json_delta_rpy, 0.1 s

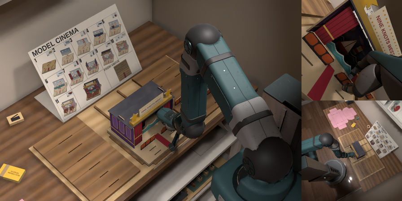R -73 -483 57, -29 -25 -92, 3 -97 25, 6, tips 15 31 125, 16 58 126, 6 45 62. Base. Camera 712 323 1380, -45 -52 -73, -75 66 0

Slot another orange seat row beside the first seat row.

{"arm": {"position": {"x": -0.6, "y": 6.0, "z": 10.6}, "rotation": {"roll": 0.7, "pitch": -0.3, "yaw": -0.3}, "grip": 0.05, "thumb": {"thumb_x": 0.3, "thumb_y": 1.5, "thumb_z": -0.1}, "index": {"index_x": -0.5, "index_y": 2.6, "index_z": -0.5}, "middle": {"middle_x": 0.0, "middle_y": -0.5, "middle_z": 3.5}}}
